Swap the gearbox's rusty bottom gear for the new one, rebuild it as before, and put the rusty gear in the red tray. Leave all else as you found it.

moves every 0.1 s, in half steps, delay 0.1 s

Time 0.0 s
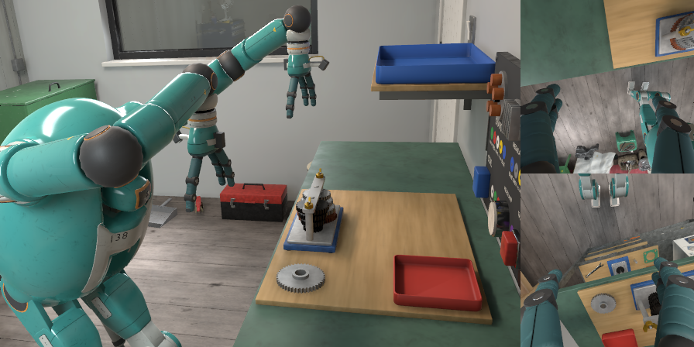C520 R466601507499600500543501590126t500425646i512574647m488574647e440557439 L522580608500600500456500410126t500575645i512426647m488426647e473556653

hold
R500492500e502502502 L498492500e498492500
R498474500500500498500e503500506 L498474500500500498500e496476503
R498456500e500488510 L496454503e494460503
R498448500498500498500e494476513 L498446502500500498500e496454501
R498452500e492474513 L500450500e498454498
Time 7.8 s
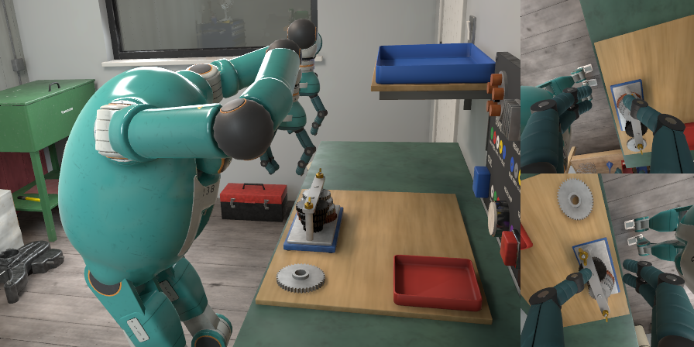C520 R507593515498600501407498538045t500468645i512531646m488531646e490551445 L521587573498600501588502453045t500532645i512470646m488470646e527546646

R495548487500476500500 L481540433498466500500
R496552491500484500500 L485558442498470500500
R497534497 L490564463500480500500
R500512498 L494558483
L497536495498498500500e502514500
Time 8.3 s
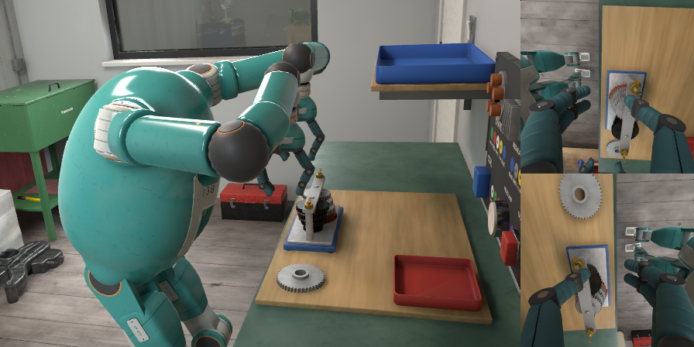C520 R506603512498600501402498521047t500467646i512532646m488532646e488559441 L517600558498600501597503477047t500533646i512468646m488468646e533551631

L500512498
hold
hold
R498510500 L501510506
R496520501 L502518508
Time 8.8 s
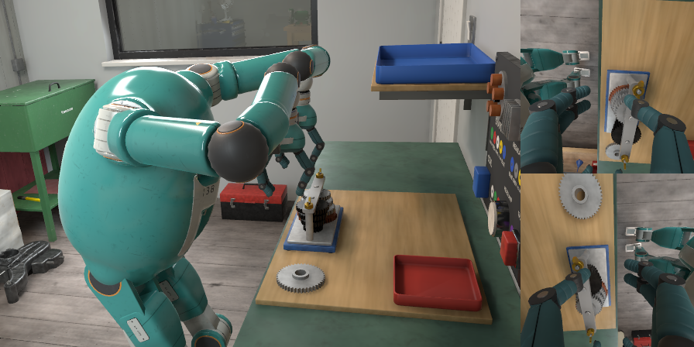C520 R506604512498600501402498522047t500467646i512532646m488532646e488559441 L517603558497600500597503477047t500533646i512468646m488468646e534553630

R496526501 L503522505
R500524498 L502522500500500498500
R498516492 L502516483
R498506484 L507506470
R502500481 L514500472
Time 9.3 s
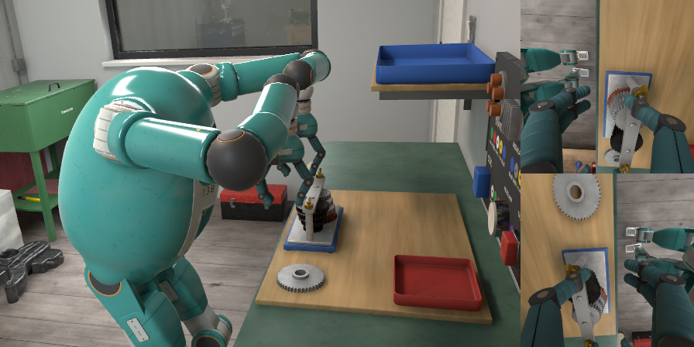C520 R505609511498600500402497522047t500467646i512532647m488532646e486562440 L518608556498600500597502477047t500533645i512468646m488468646e534556628

R503498485 L518500481
R506500490 L523500491
R508500492 L524500497t500504500
R514500489 L522500499
R520500487e495492497 L519500504
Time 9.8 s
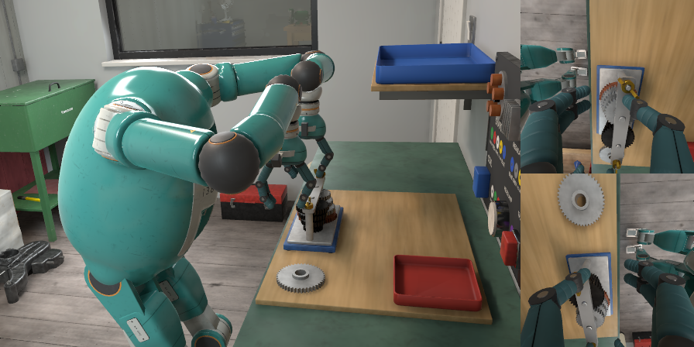C520 R507609508497600501402497522046t500469645i512532646m488532646e484562438 L523608553498600500597502477046t500531645i512468646m488468646e535556627

R529500491 L516500507t500504501
R533500499 L514502509t500504501
R529502510t500497500 L511502512
R523500519t500496500 L509500512
R514500515 L504500509
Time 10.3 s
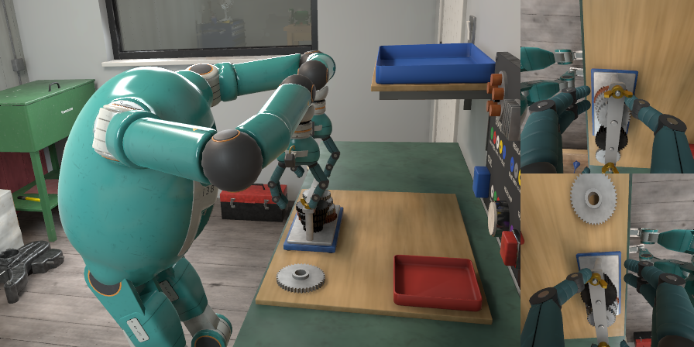C520 R514609508497600501402497522046t500469645i512532647m488532646e486561439 L526608555498600500597502477049t500534646i512468646m488468646e534557629

hold
Lt500501500
Rt500498501
R501500506 L501500504t500499500
R501500524 L501500522
R499500541 L499500539
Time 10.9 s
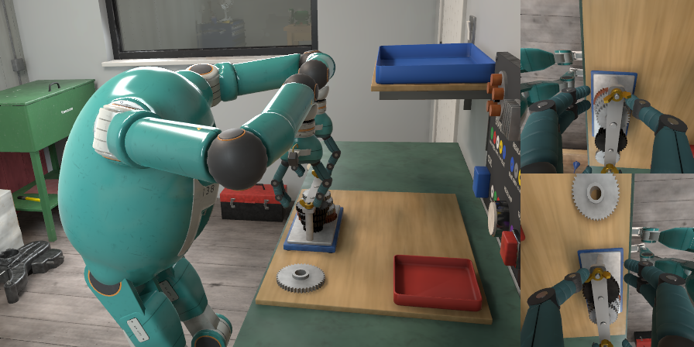C520 R515609509498600501402498522049t500465646i512532647m488532647e488562441 L527608556498600500597502477050t500535646i512468646m488468646e534556630

R481500541t500501500 L481500541
R459498528 L461500527t500498499
R451500499 L452500498
R457500473t500504499 L457500473t500496499
R479500453t500505499 L478500456t500495499
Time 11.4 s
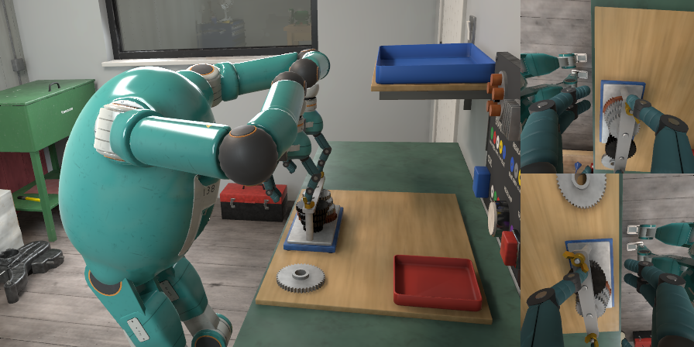C520 R507609516498600501402498521051t500463646i512532647m488532647e489562442 L519608562498600500597502478051t500536646i512468646m488468646e533556634

R505500448 L500500447t500496500
R530502458t500502500 L528500459
R548500477 L549500479
R549500507t500498500 L551500509t500503501
R539500534t500496500 L540502532t500505501
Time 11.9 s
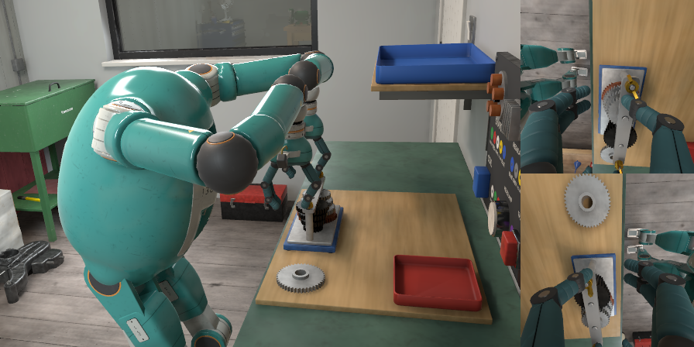C520 R511609506498600501402497522044t500471645i512532647m488532647e484562438 L522608553498600500597502477043t500528645i512468646m488468646e535557626

R513500548 L515500548t500505501
R489500550t500495501 L489500550t500505500
R465500535 L465500535t500502500
R450500513 L452500513e497490507
R453498484e478490476 L455498483
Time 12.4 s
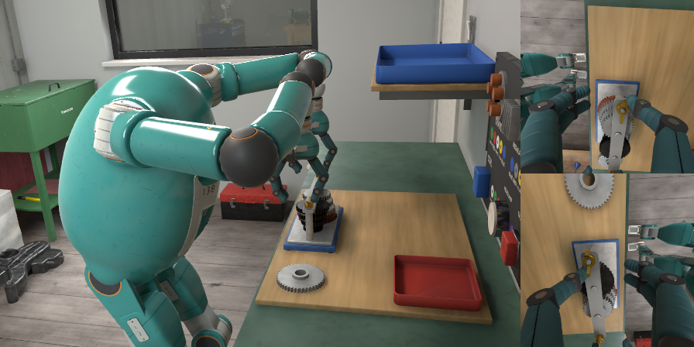C520 R512609516498600500402498522051t500463646i512532647m488532647e492563445 L524608563498600500597502477051t500537646i512468646m488468646e532557636

R467500462500500500500t500504499 L467498462t500496500
R492500446t500505499 L491498451t500495500
R517502447 L517500449
R542500468t500501500 L540500468
R552500494t500499501 L552502494
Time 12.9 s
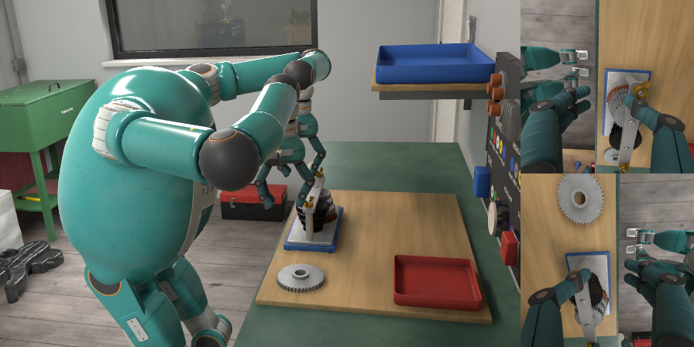C520 R507609508498600501402498521046t500469645i512532647m488532647e484561438 L519608555498600500597502478045t500531645i512468646m488468646e534555627

R545500525 L547502524500500500500t500503500
R526500543t500496501 L528500543t500504500
R499498549 L499500549t500504500
R473500545t500497500 L473500543t500503500
R456500522 L456498522
